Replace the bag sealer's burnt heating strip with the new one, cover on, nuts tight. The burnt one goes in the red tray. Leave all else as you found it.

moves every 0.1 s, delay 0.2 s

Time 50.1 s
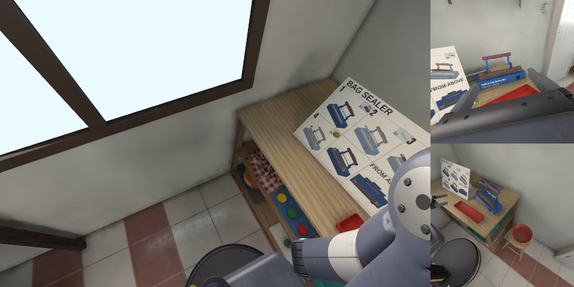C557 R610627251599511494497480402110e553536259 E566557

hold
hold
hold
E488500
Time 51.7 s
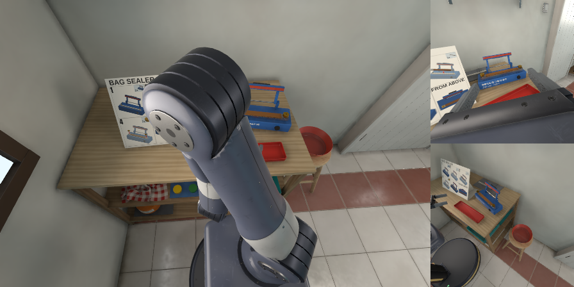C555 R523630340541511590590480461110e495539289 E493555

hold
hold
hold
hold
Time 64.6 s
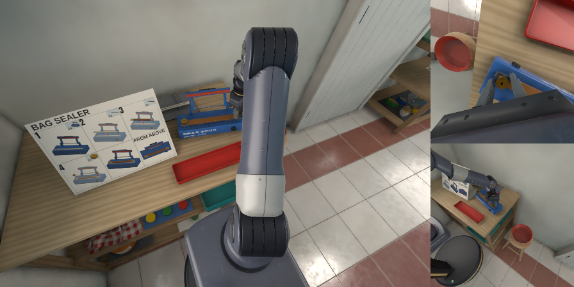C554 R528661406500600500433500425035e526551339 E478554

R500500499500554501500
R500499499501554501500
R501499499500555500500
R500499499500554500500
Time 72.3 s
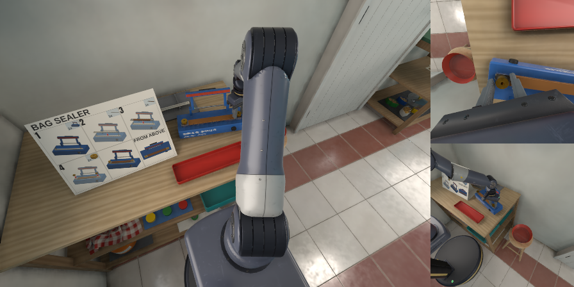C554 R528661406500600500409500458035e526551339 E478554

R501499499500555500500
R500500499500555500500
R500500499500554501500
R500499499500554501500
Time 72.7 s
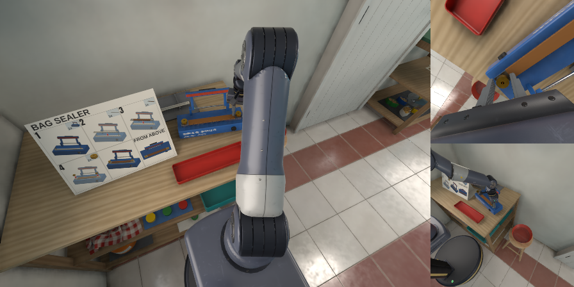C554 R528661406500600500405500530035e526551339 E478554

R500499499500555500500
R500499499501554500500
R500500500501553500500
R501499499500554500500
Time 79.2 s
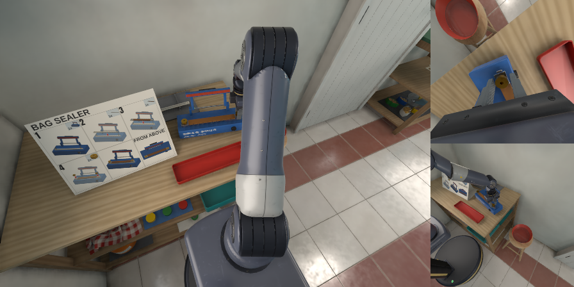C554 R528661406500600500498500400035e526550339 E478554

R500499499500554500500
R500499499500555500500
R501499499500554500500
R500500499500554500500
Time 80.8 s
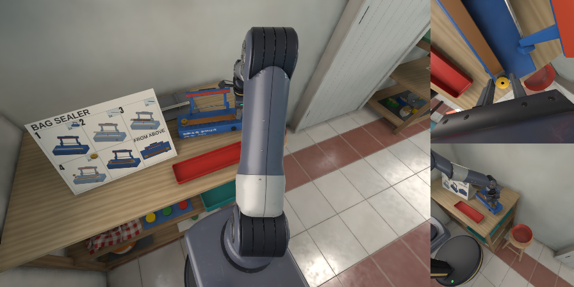C554 R528661406500600500527500596035e526550339 E478554

R500500500501554501500
R500500500501555500500
R500499499500542500500
R500499499500520500500
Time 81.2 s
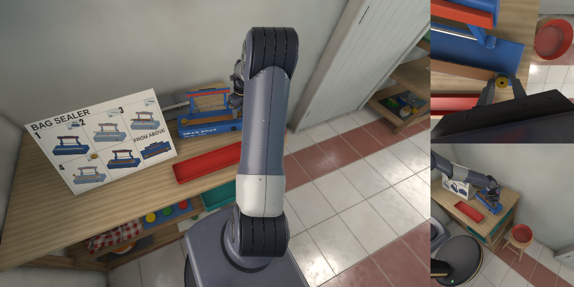C554 R528661406500600500584500555035e526550339 E478554

hold
hold
R500499499500500500465
hold
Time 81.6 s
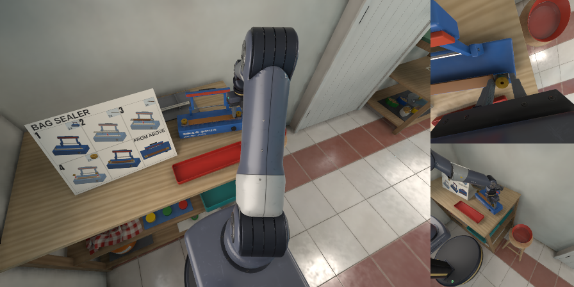C554 R528661406500600500596500529035e526550339 E478554

hold
hold
R501499499500496500500
R501499499500477500500
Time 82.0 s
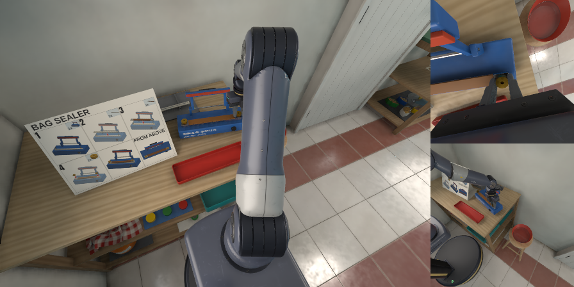C554 R528661406500600500596500529026e526550339 E478554

R501499499500456500500
R500499499500447500500
R500499499500447500500
R500499499500446499500
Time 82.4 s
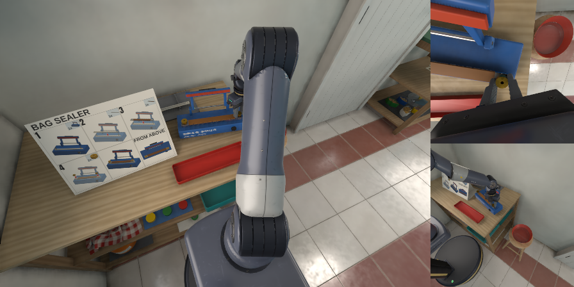C554 R528661406500600500574500568025e526550339 E478554

R500499499500445499500
R500499499500446500500
R500499499500445500500
R500499499500445499500
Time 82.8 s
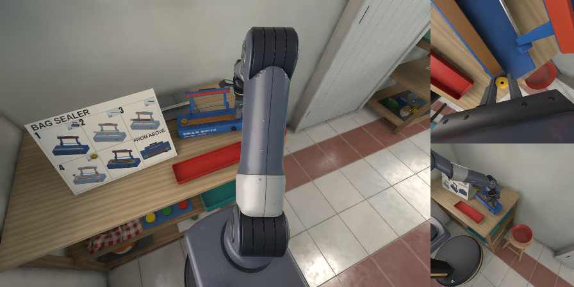C554 R528661406500600500491500600025e526550339 E478554

R500499498500446499500
R500499498500446499500
R500499498499446500500
R500499498499446500500
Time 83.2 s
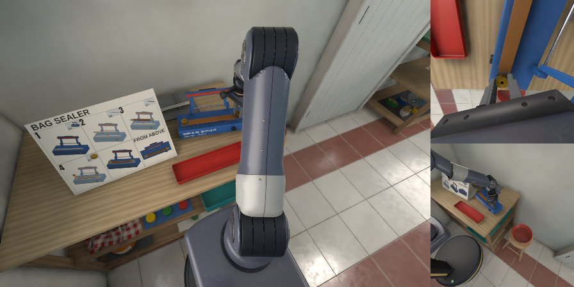C554 R528661406500600500427500568025e526550339 E478554

R501499498500445499500
R501499498500446499500
R501499498500446499500
R501499498500446499500
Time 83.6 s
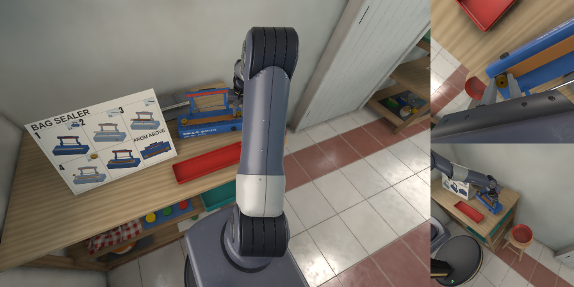C554 R528661406500600500400500493025e526550339 E478554

R501499498500446499500
R501499498500446499500
R501499498500445499500
R501499498500445499500
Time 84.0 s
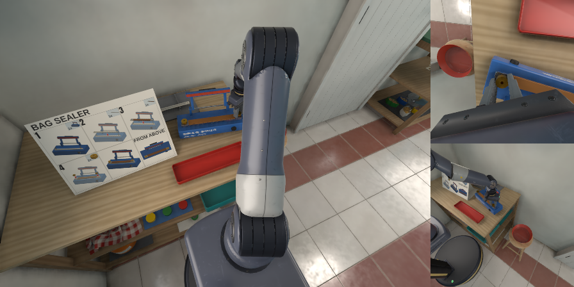C554 R527661406499600500445499417025e526550339 E478554

R501499498500446499500
R501499499501447499500
R501499499501445499500
R501499499501445499500
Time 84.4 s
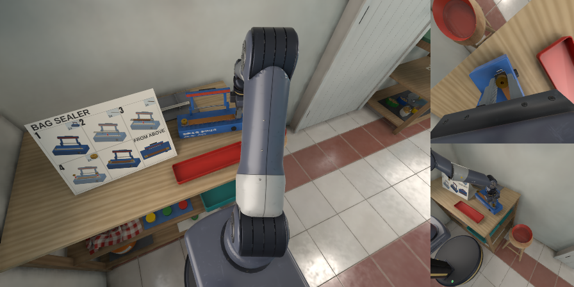C554 R527661406499600499523500403025e526550339 E478554

R501499499501445499500
R501499499500446499500
R501499499500450500500
R501499499500468500500
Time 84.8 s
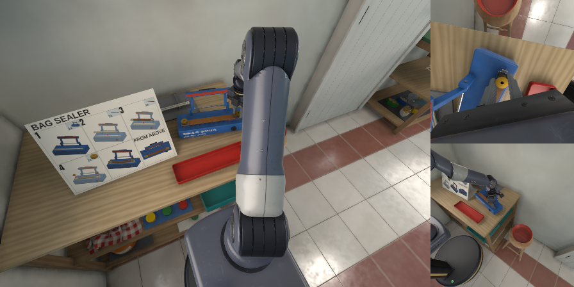C554 R528661406500600500582500443025e526550339 E478554

hold
R501499499500498500500
hold
hold
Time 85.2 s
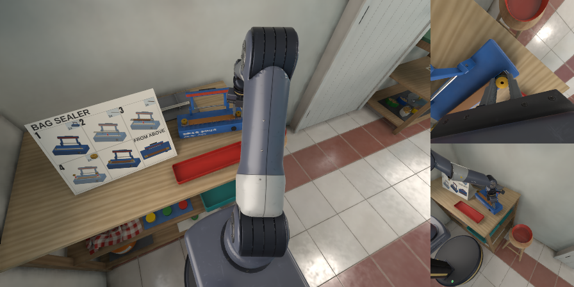C554 R528661406500600500598500478025e526550339 E478554

R501499499500500500514
R501499499500500500510
hold
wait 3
R500500500500504500500
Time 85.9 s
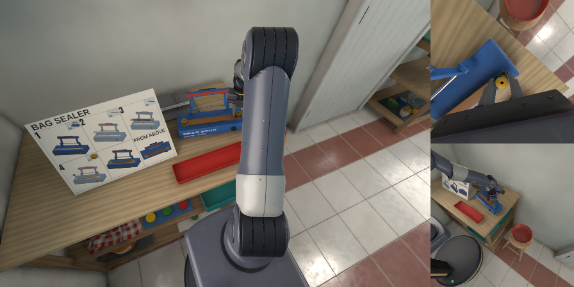C554 R528661406500600500598500478034e526550339 E478554

R500500500500521500500
R500499499500539500500
R500499499500548500500
R500499499501550500500
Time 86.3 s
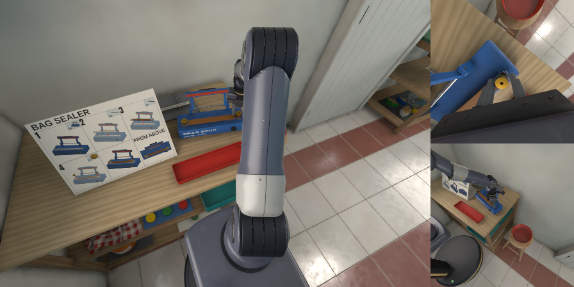C554 R528661406500600500594500465035e526551339 E478554

R500500499501549500500
R500499499500549500500
R500499499500549500500
R500499499500549500500
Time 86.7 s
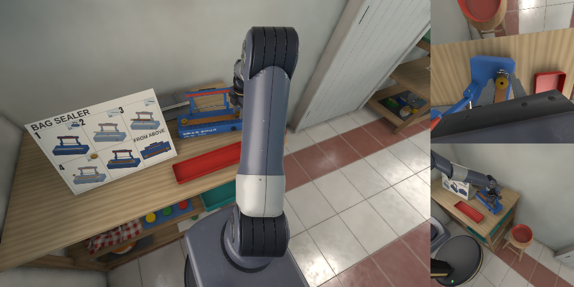C554 R528661406500600500546500411035e526550338 E478554

R500500499500549501500
R501500500500550501500
R501499499500550500500
R500499499500549500500
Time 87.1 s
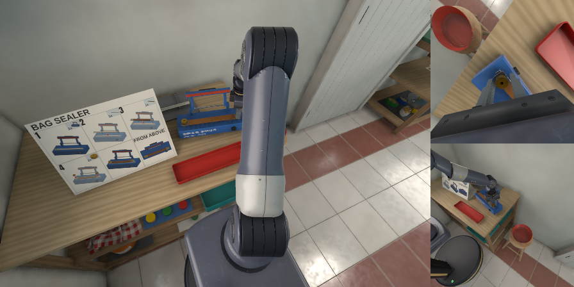C554 R528661406500600500474500403035e526550339 E478554

R500499499500549500500
R500499500500547500500
R500500499500528500500
R500500499501510500500
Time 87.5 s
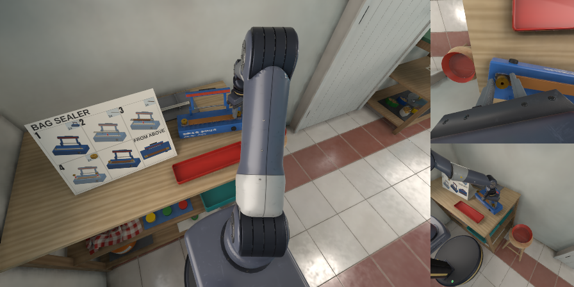C554 R528661406500600500415500447035e526550339 E478554

hold
hold
R500499499500499500465
hold
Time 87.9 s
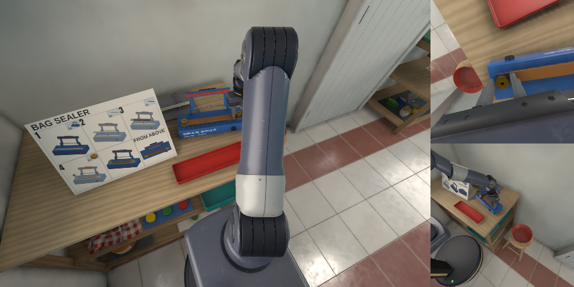C554 R528661406500600500404500471035e526550339 E478554

hold
hold
R500499499500497500500
R500499499500480500500
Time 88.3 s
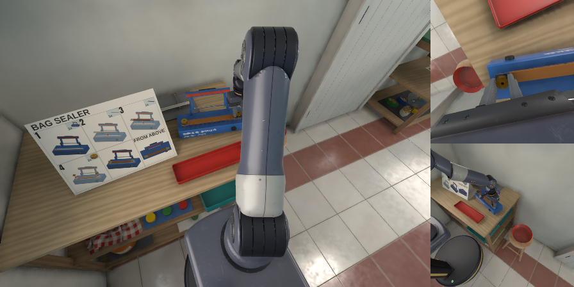C554 R528661406500600500405500470026e526550338 E478554

R500499499500461500500
R500499499499452500500
R500499499499451500500
R500499499500451500500
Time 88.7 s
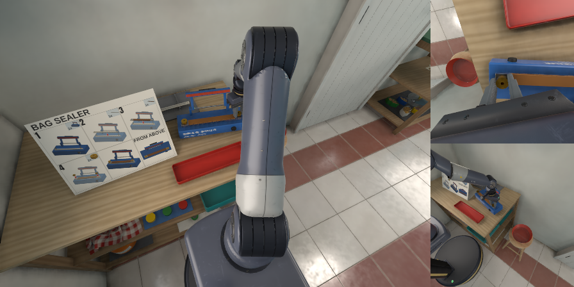C554 R528661406500600500423500436025e526550339 E478554

R500499499500451500500
R500498499500451500500
R500498499500451500500
R500497499500450499500
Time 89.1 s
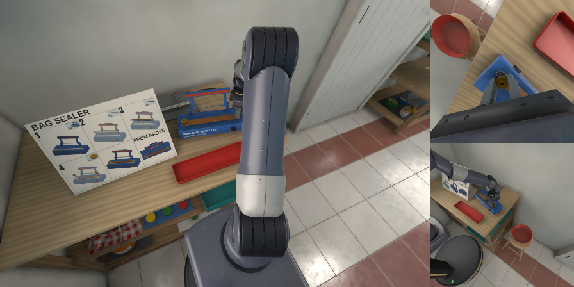C554 R528661406500600500479500402025e526550339 E478554

R500497498500451499500
R500497498500451500500
R500496498500451500500
R500496498500450499500
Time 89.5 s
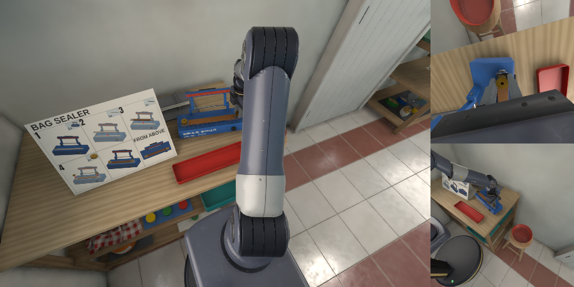C554 R528661406500600500558500419025e526550338 E478554

R500496498500454499500
R500496498500471500500
R500498498499489500500
hold
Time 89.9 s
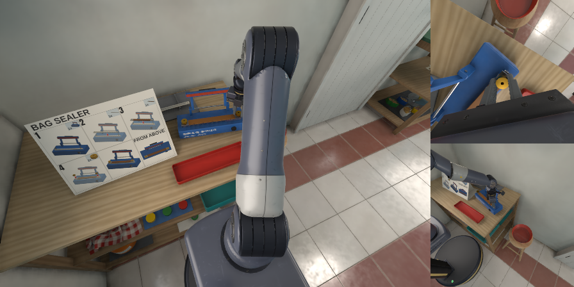C554 R528660406500600500595500469025e526550338 E478554

hold
R501494498
R501489498
R501487498
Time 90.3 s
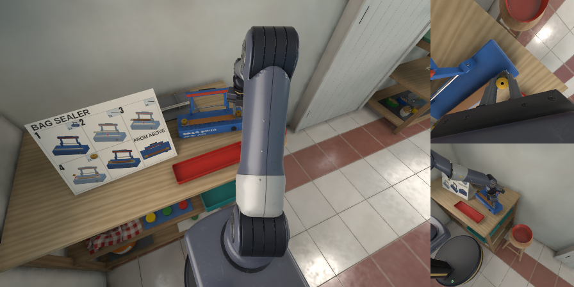C554 R528660406500600500598500478025e526550338 E478554

R500489499
R500494500
R500497500
hold
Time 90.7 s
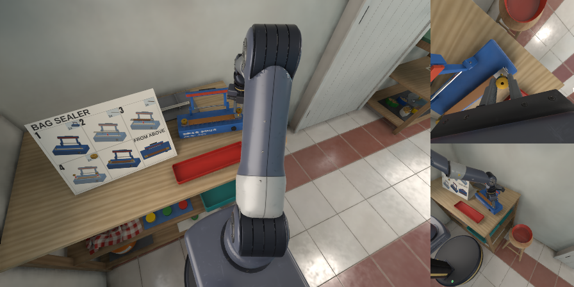C554 R528655406500600499598500478025e526548336 E478554

hold
R506499492501502500500
R511498484501503500500
R517498476500504500500
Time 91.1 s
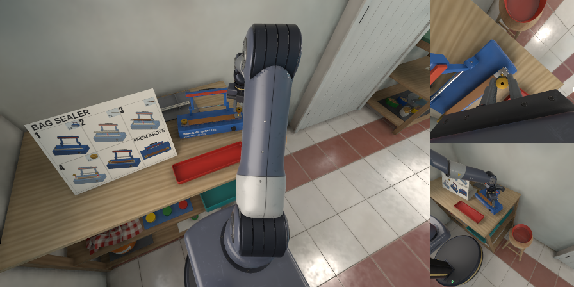C554 R528655406500600500597500478025e526548336 E478554

R521498470499505500500
R526499464500507500500
R527503462500508500500
R523517466500506500500
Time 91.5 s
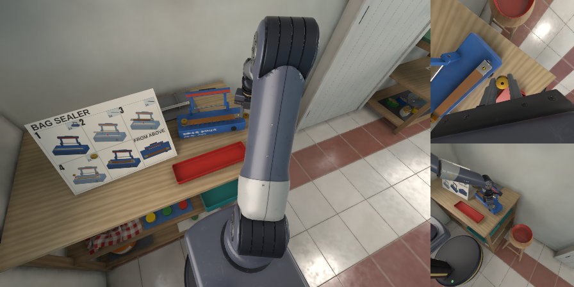C554 R536654395500600500596500471025e529543330 E478554

R517532475499504500500
R509541487
R503543495500501499500
R501537499
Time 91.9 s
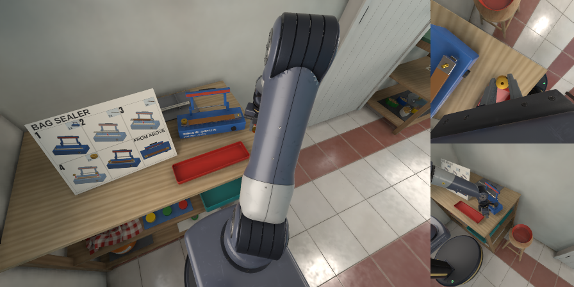C554 R545664382499600499593500463025e534541326 E478554

R500529500
R500521500
R500513499
R500506499
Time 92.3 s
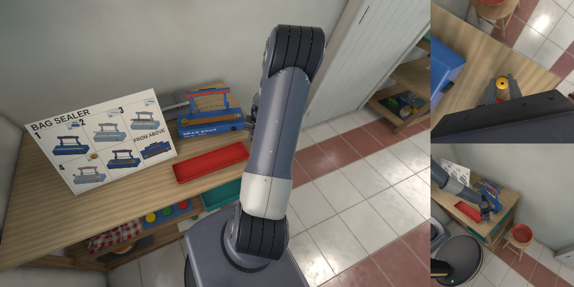C554 R545679381500600499593499462025e536549336 E478554

hold
hold
R500501499500500501517
hold
R500501499500500500500
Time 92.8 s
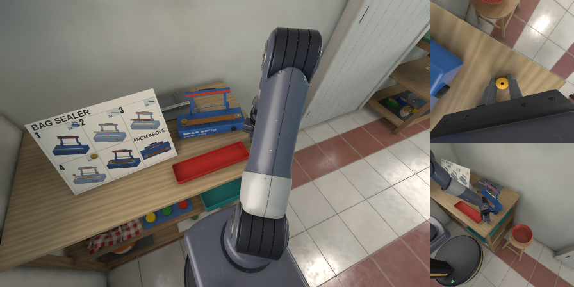C554 R545682381500600500593500462025e536551338 E478554

hold
hold
hold
hold
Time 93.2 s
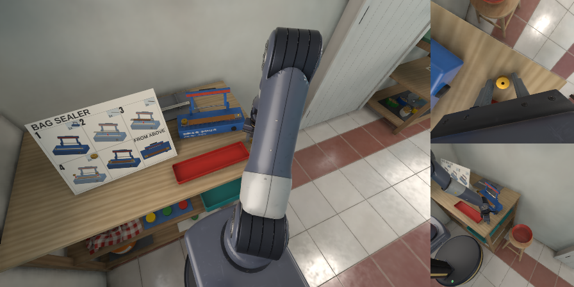C554 R545682381500600500593500462042e537551338 E478554

hold
R501491499
R500480499
R497470500
R491464501500498500500
R477465503500495500500
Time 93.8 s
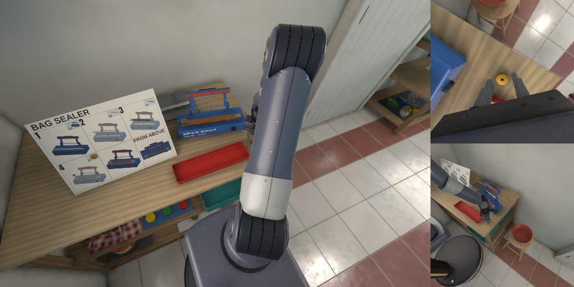C554 R545676381500600500593500462042e536548335 E478554

R463470506500492500500
R455475507500491500500
R451478508500490500500
R451481508500489500500
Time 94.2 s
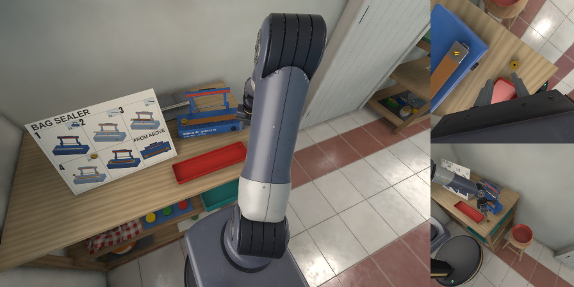C554 R530661384500600500596500472042e527540326 E478554

R449483508500489501500
R449485508500489501500
R449488508500489500500
R448491508500489500500
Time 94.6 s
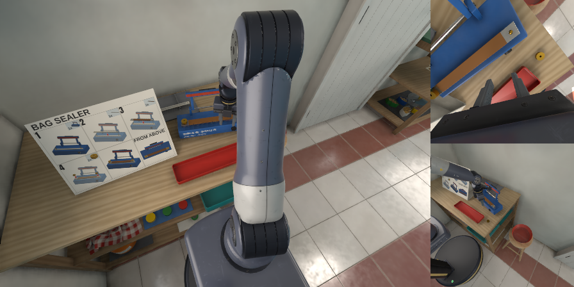C554 R511654387500600500599500487042e520539324 E478554

R447493508500489501500
R448496509500489501500
R450498509500489501500
R458499507500490501500
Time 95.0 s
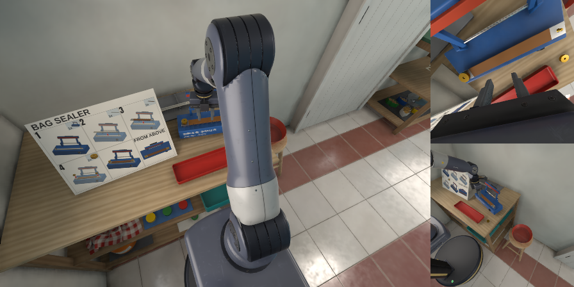C554 R485650392500600500600500506042e507542326 E478554

R465498505500492500500
R473498504500494500500
R480499503500496501500
R490499501500498501500
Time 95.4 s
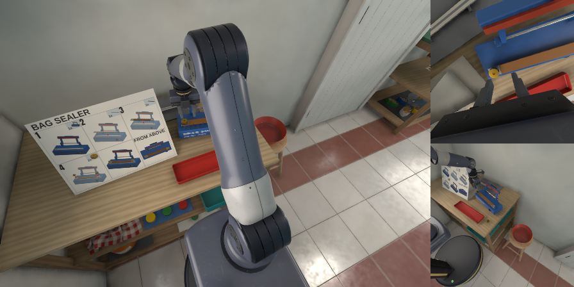C554 R470650394501600500598499517042e501546329 E478554

R498499500
hold
hold
hold
hold
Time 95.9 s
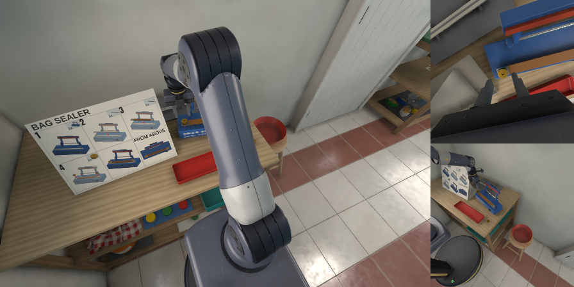C554 R466650395500600500598500520042e498548330 E478554

hold
R502499499
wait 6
R501500500500509500500
R501500500500519500500
